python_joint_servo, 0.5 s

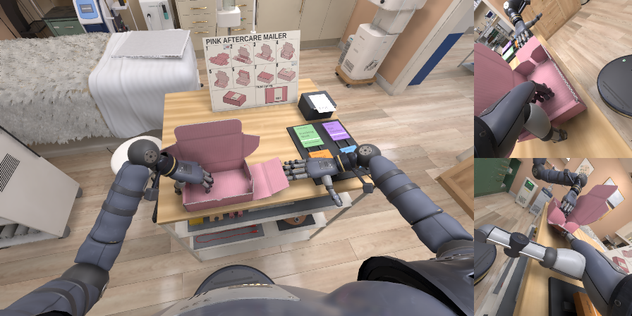R joints 4 48 -11 88 104 -76 -87, 415 -293 861, 4 31 -95, 12 94 31, 96, tips 122 1 32, 27 145 95, 3 152 105, -17 145 97, -39 125 83. L joints 18 18 -24 108 52 -97 -50, 423 94 902, 1 11 -99, -3 99 11, 77, tips 15 0 124, 21 -92 125, 4 -92 125, -13 -94 121, -28 -94 107. Torso joints 780. Base. Head -8 54. Camera 118 -10 1482, 58 -8 -81, -14 -99 0
right.servo_j([0.066, 0.841, -0.193, 1.529, 1.808, -1.323, -1.525])
right.gripper.move(0.096)
right.move_thumb(0.122, 0.001, 0.032)
right.move_index(0.027, 0.145, 0.095)
right.move_middle(0.003, 0.152, 0.105)
right.move_ring(-0.017, 0.145, 0.097)
right.move_little(-0.039, 0.125, 0.083)
left.servo_j([0.322, 0.311, -0.422, 1.884, 0.901, -1.694, -0.867])
left.gripper.move(0.077)
left.move_thumb(0.015, 0.000, 0.124)
left.move_index(0.021, -0.092, 0.125)
left.move_middle(0.004, -0.092, 0.125)
left.move_ring(-0.013, -0.094, 0.121)
left.move_little(-0.028, -0.094, 0.107)
torso.move(0.780)
base.move(0.000, 0.000, 0.000)
head.move(-0.141, 0.944)

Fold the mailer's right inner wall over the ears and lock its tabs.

right.servo_j([0.081, 0.895, -0.196, 1.695, 1.810, -1.292, -1.355])
right.move_thumb(0.122, 0.000, 0.032)
right.move_index(0.027, 0.148, 0.091)
right.move_middle(0.005, 0.156, 0.099)
left.servo_j([0.327, 0.307, -0.455, 1.852, 0.856, -1.692, -0.863])
left.gripper.move(0.083)
left.move_index(0.020, -0.097, 0.126)
left.move_middle(0.002, -0.100, 0.126)
left.move_ring(-0.013, -0.094, 0.122)
left.move_little(-0.028, -0.094, 0.108)
